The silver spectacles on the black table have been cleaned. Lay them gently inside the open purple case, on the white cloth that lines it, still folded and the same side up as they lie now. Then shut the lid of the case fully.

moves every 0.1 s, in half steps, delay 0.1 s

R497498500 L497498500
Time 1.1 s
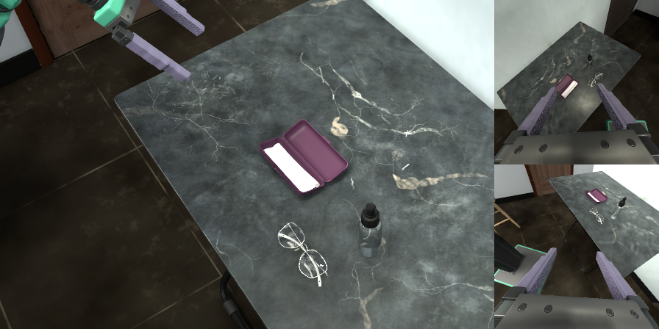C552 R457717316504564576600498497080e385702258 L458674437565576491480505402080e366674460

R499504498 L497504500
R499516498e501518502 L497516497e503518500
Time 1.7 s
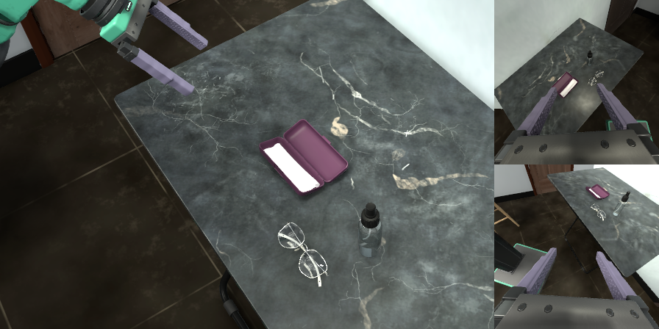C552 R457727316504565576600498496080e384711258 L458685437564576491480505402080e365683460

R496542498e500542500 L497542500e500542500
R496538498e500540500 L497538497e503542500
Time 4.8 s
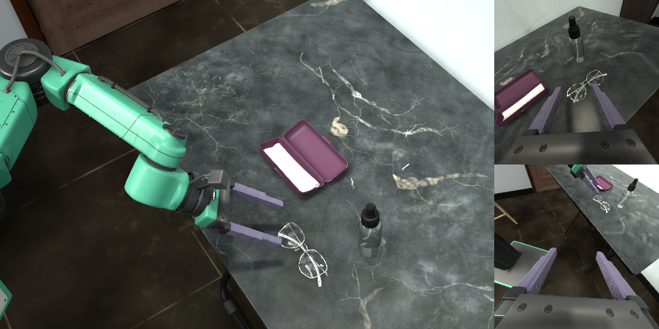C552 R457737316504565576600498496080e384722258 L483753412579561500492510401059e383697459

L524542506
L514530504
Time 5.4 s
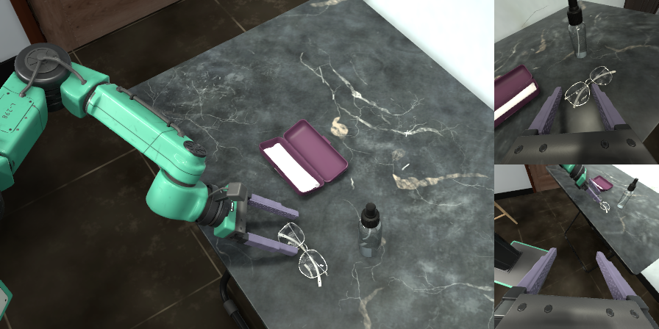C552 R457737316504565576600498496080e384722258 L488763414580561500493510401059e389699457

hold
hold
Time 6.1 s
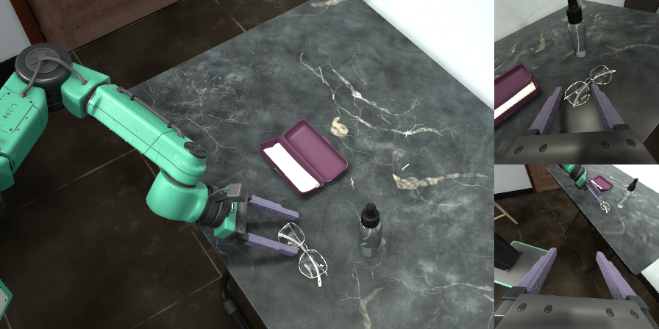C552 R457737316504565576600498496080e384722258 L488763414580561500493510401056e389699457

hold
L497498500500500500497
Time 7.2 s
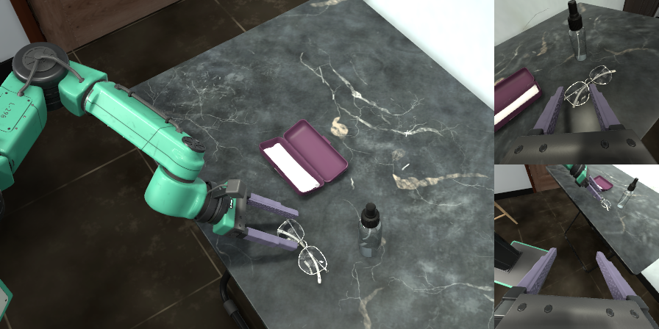C552 R457737316504564576600498497080e384722258 L488757414580561500493510401050e387698458

L497440528497500505500
L497454552494500508500
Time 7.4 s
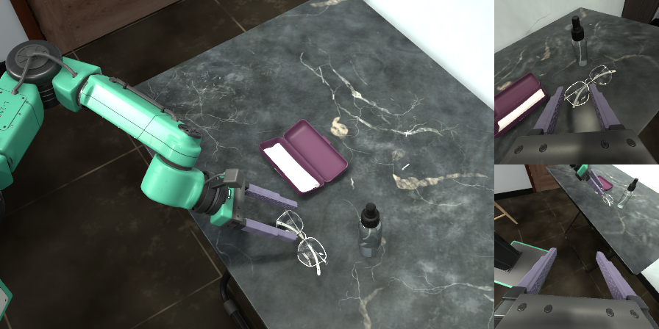C552 R457737316504564576600498497080e384722258 L488751415579561500492509401050e384697459

L497474575493498511500
L497490591492498512500
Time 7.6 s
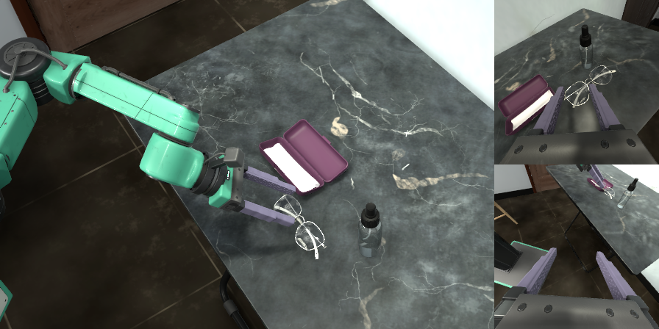C552 R457737316504564576600498497080e384722258 L488747422577564499492507401050e380696460

L497496593490498513500e474500503
L494500593490498513500e481508503
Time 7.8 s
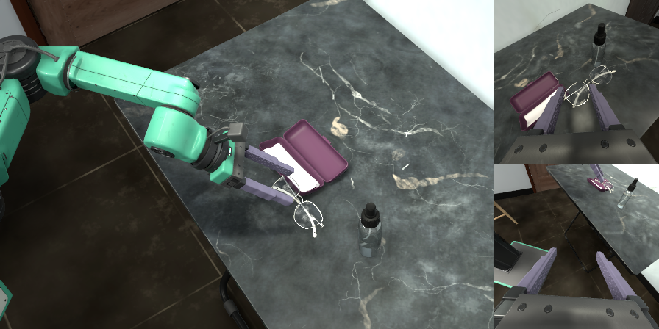C552 R457737316504564576600498497080e384722258 L487746432573568497493503400050e376695460

L495504590492498512500
L495510585493498511500
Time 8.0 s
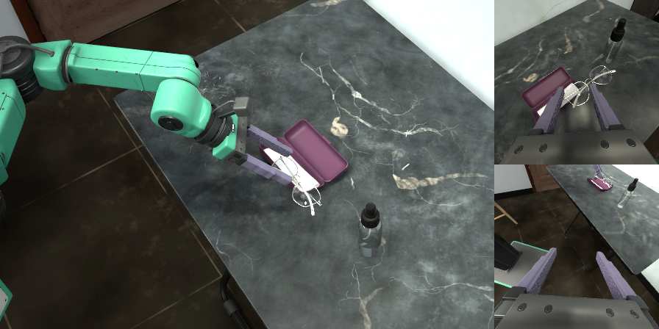C552 R457737316504564576600498496080e385722258 L487746440570571496494500400050e375696460

L496518576495498509500
L496520564496498508500
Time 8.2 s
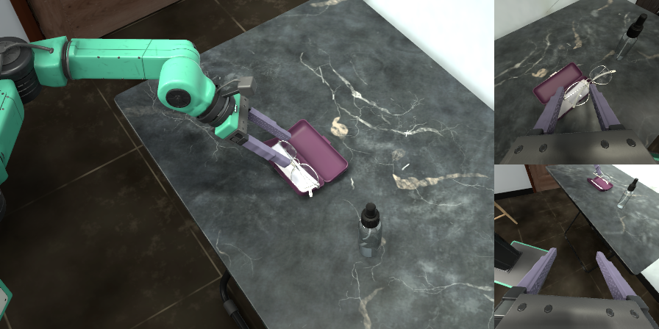C552 R457737316504565576600498496080e384722258 L487748452566575494495496400050e375696460

L496518548497500505500
L497510528
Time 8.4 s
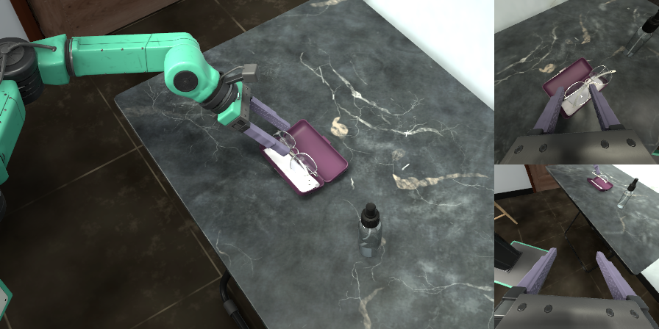C552 R457737316504565576600498496080e384722258 L487750458564576493495494400050e376697460

L499502511500498500500
L498498501
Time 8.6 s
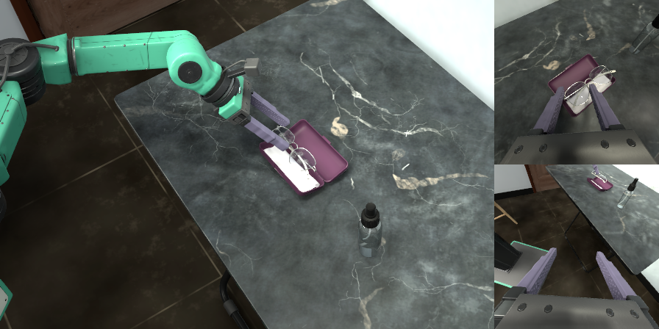C552 R457737316504565576600498496080e384722258 L487752461564577492495494400050e377697460

hold
hold
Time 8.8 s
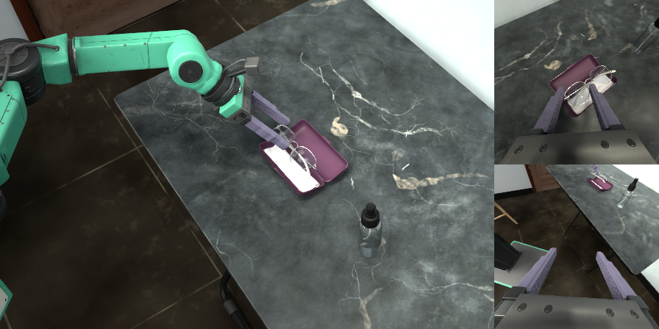C552 R457737316504565576600498496080e384722258 L487752461564577493496494400050e377697460

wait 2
L496496498
hold
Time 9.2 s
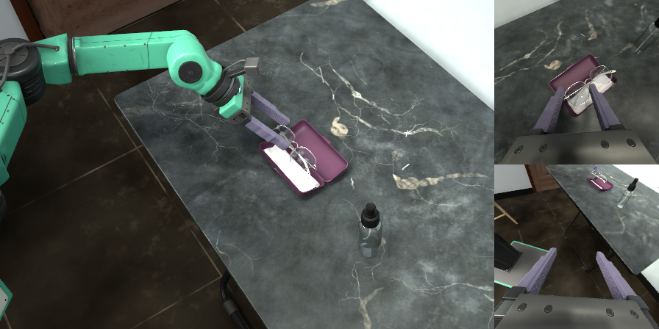C552 R457737316504565576600498496080e384722258 L487752461564577493496494400050e377697460

L497496497
hold
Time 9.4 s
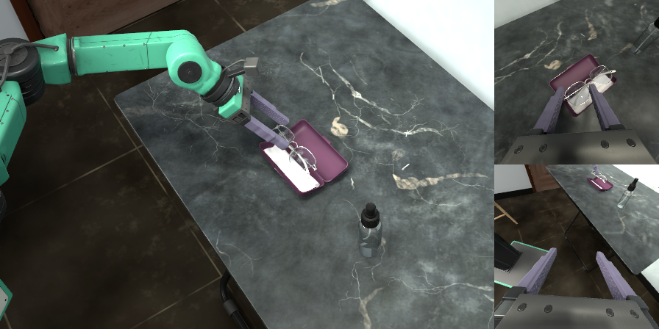C552 R457737316504565576600498496080e384722258 L486752461564577493496494400050e376697460

hold
L497512500
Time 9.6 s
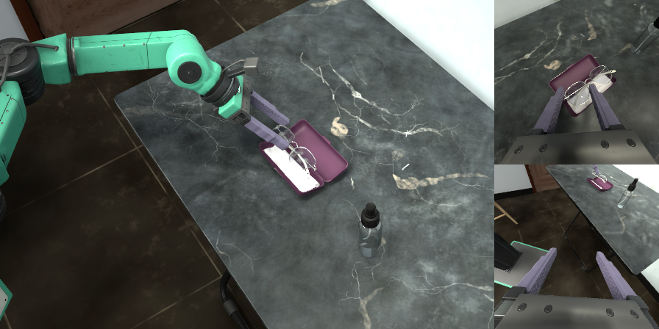C552 R457737316504565576600498496080e384722258 L486751461564577493496494400050e377697460

L496528498500502500500
L496532495
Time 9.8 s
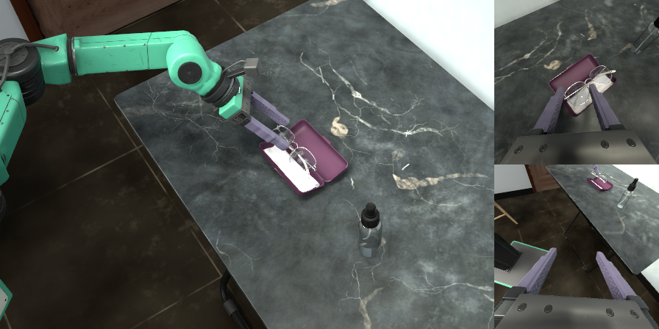C552 R457737316504565576600498496080e384722258 L486754461564577493496494400050e377697460

L496528495
L495522497
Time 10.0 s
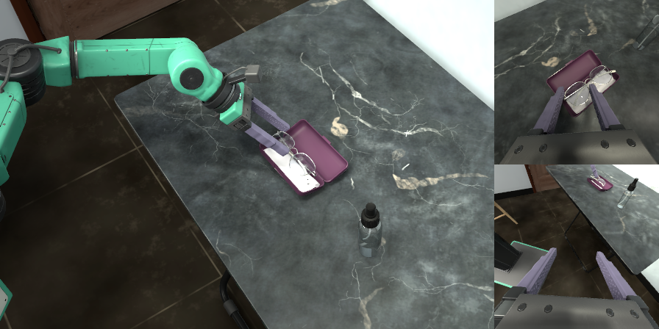C552 R457737316504565576600498496080e384722258 L486757461563577492495494400050e377697460

L495516497
L495510497
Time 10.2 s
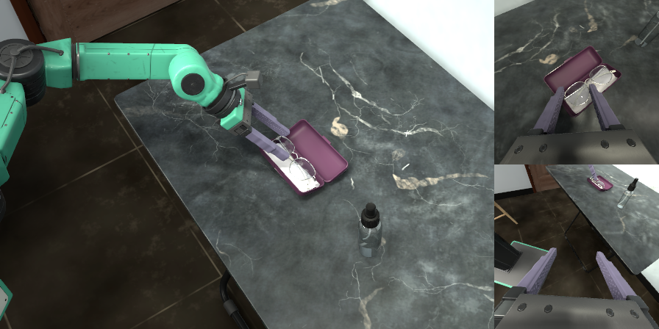C552 R457737316504565576600498497080e384722258 L486760460563577492495494400050e377697460

L495508497
hold
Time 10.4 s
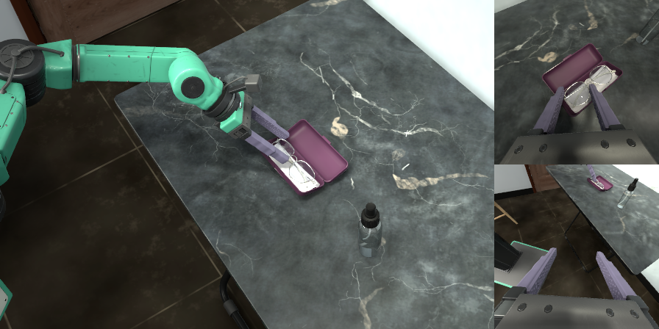C552 R457737316504565576600498497080e384722258 L486761460564577492495494400050e377697460

hold
hold
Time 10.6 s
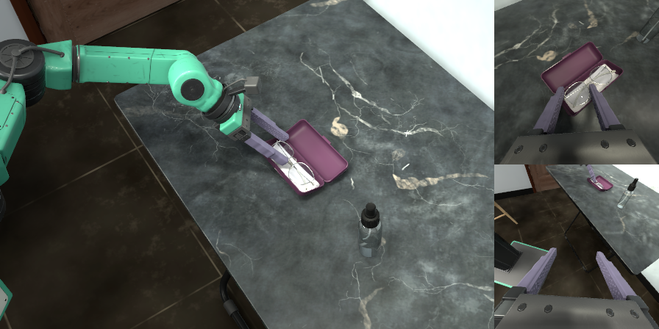C552 R457737316504565576600498496080e384722258 L485762460564577492495494400050e377697460

L499498498500500500506
hold
hold
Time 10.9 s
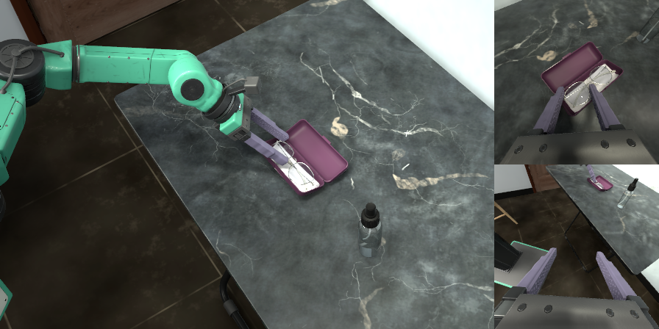C552 R457737316504565576600498496080e384722258 L485762460564577492495494400052e377698460

hold
L497492500
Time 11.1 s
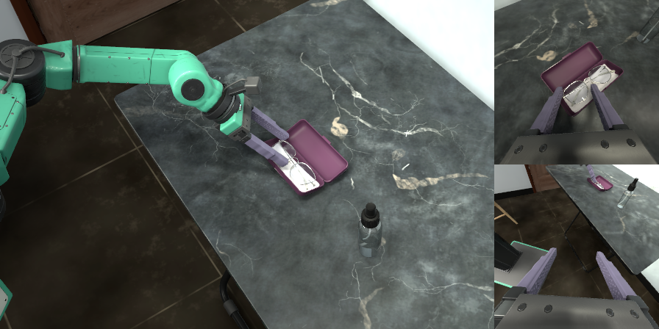C552 R457737316504565576600498496080e384722258 L485762460563577492495494400056e377698460

L500484500
L500476500
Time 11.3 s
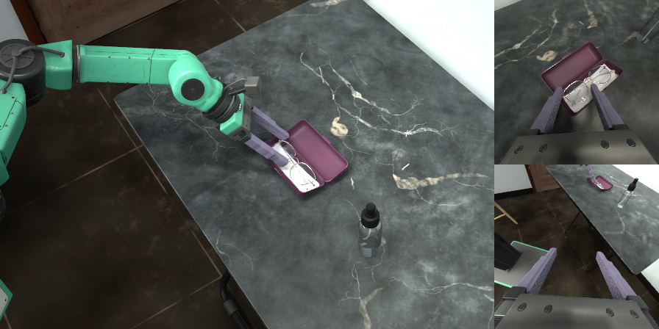C552 R457737316504565576600498496080e384722258 L485761460563577492495494400056e377697460

L501468502
L501472502
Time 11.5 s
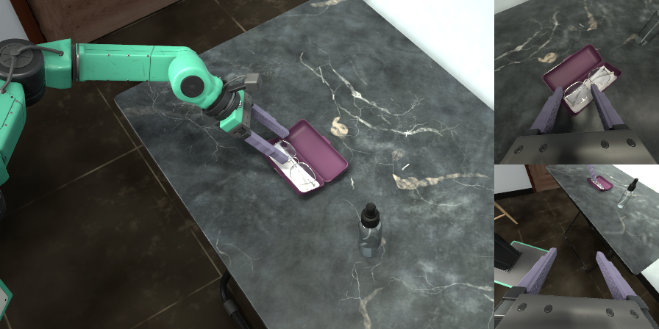C552 R457737316504565576600498497080e384722258 L486758460563577492495494400056e377697460

hold
hold
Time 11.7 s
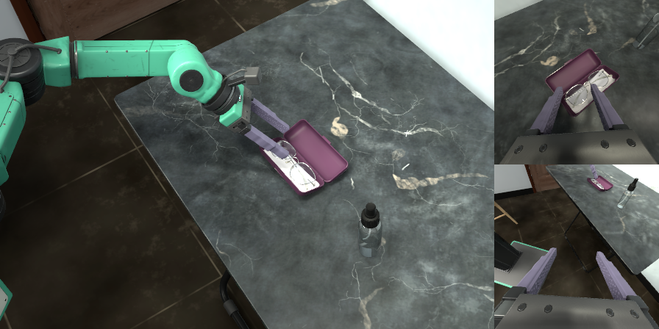C552 R457737316504565576600498497080e384722258 L486756460563577492495494400056e377697460

hold
L503494497507508499461
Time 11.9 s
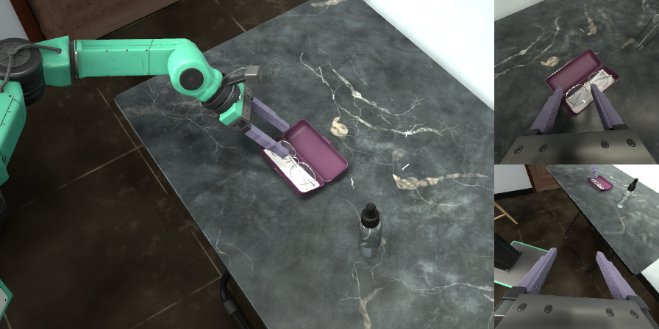C552 R457737316504565576600498496080e384722258 L486756461563577492495494400056e377697460

L509492498513514497500
L512490498517520496500
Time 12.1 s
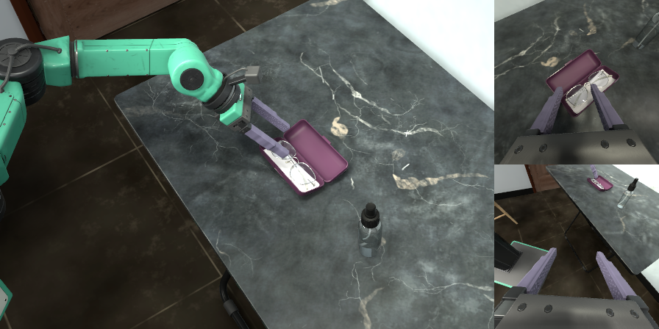C552 R457737316504565576600498497080e384722258 L487756460563577492491497400055e378697460

L514488498520524496500
L516488500520526496500
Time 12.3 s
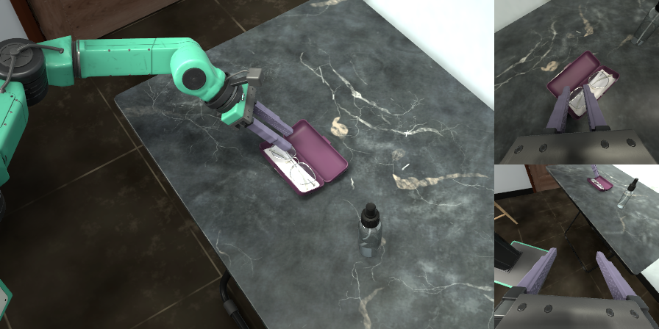C552 R457737316504565576600498496080e384722258 L488755460564577492483504402017e379697460

L516490500522526495500
L516492497523526496500
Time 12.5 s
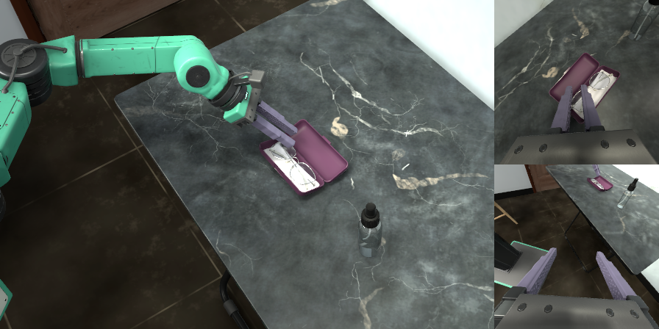C552 R457737316504565576600498496080e384722258 L490754461564576492474512404017e381698459

L516492497523526496500
L516496500522526495500
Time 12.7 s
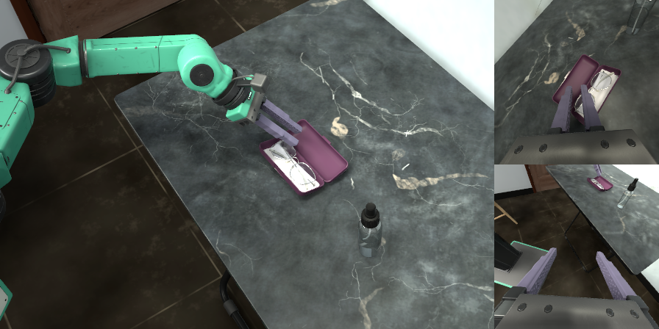C552 R457737316504565576600498496080e384722258 L492753460564576492464521409017e383698459

L516498500522526495500
L516500500522526495500
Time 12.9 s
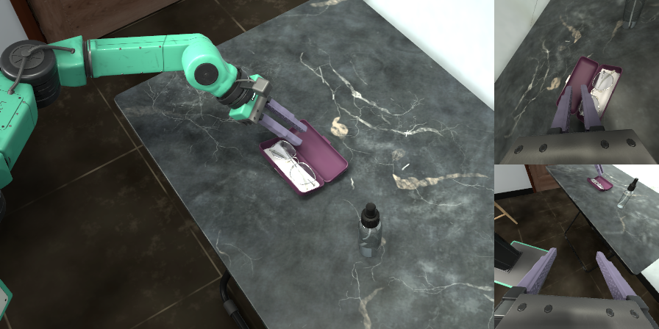C552 R457737316504565576600498496080e384722258 L494753461565576492456529415017e384698459

L516502497523526494500
L516504497523526494500
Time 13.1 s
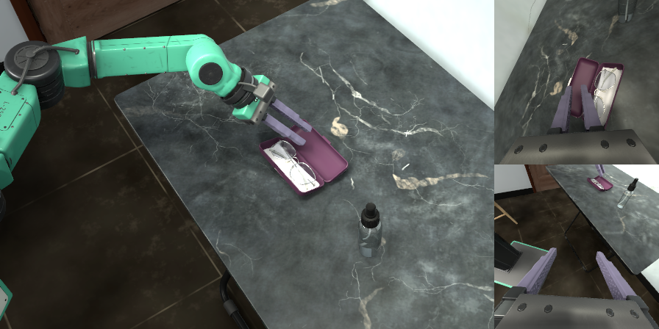C552 R457737316504565576600498496080e384722258 L496753461565575492450534421017e385698458

L514504498522526495500
L516504500522526495500
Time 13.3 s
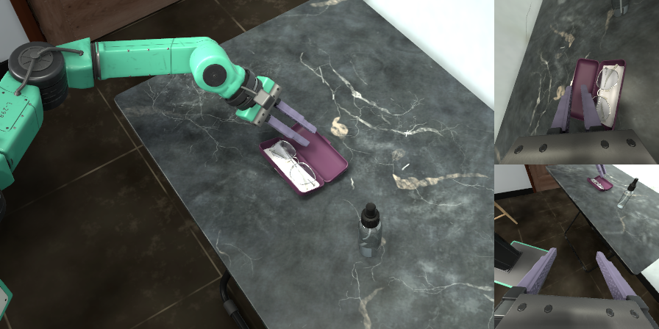C552 R457737316504565576600498496080e384722258 L498754460566575492442544432017e388699458

L514504498522524495500
L514506498520522496500
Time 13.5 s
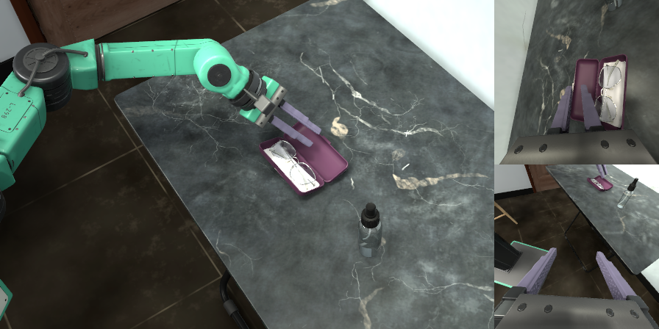C552 R457737316504565576600498496080e384722258 L500755460567574491436550442017e390699457

L514508501517520496500
L515514506512512498500
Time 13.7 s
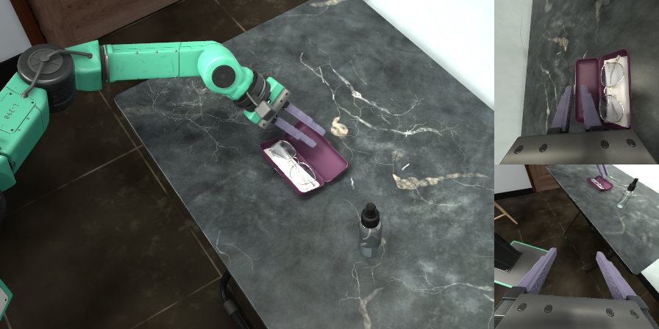C552 R457737316504565576600498496080e384722258 L502756460567574491432555451017e392700457

L515520508
L512520508502502499500
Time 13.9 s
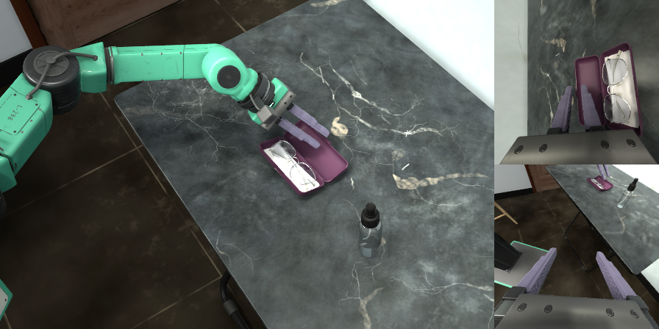C552 R457737316504565576600498496080e384722258 L504758461567574491431557455017e394701456

L508516506
L503508503
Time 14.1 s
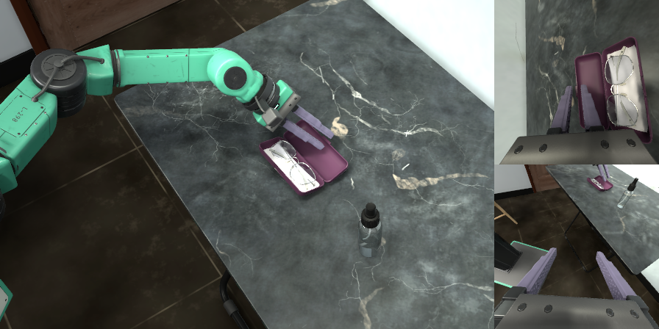C552 R457737316504565576600498496080e384722258 L505761462567574491431557456017e396701455

hold
hold
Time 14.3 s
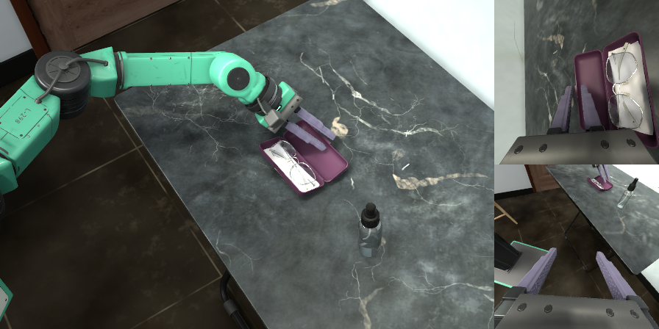C552 R457737316504565576600498496080e384722258 L506761463567574491431557456017e396701455

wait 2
L499496498500500500497
L499496498500500500497
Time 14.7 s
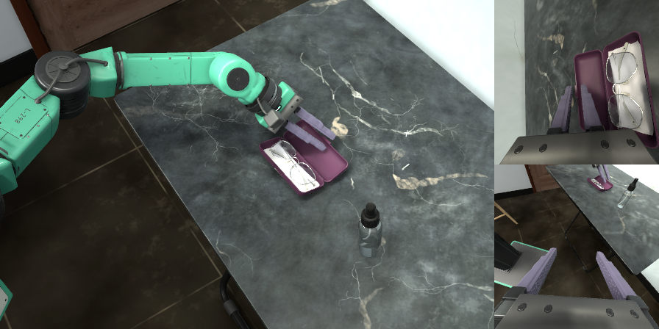C552 R457737316504565576600498496080e384722258 L506761463567574491431557456017e396701455

hold
L499498498500500500497
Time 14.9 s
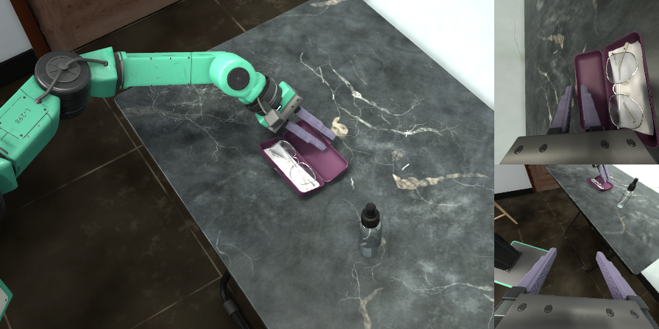C552 R457737316504565576600498496080e384722258 L506761463567574491431557456014e396701455

hold
L499498498500500500497
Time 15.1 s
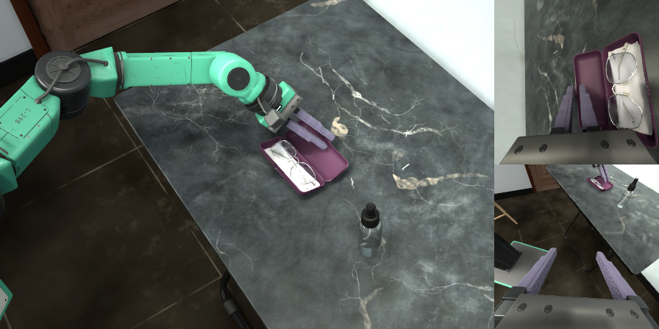C552 R457737316504565576600498496080e384722258 L506761463567574491431557456011e396701455

hold
L496498498
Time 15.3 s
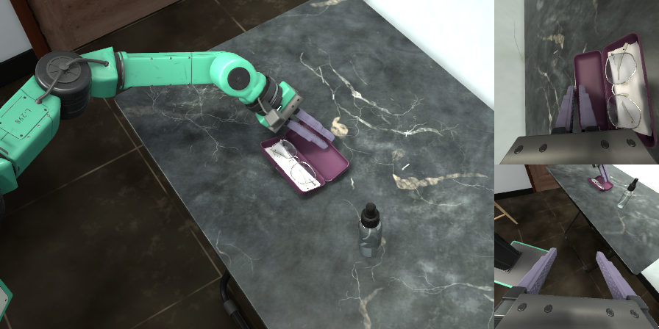C552 R457737316504565576600498497080e384722258 L506761463567574491431557456009e396701455

L495492497503498497500
L492482494505498493497
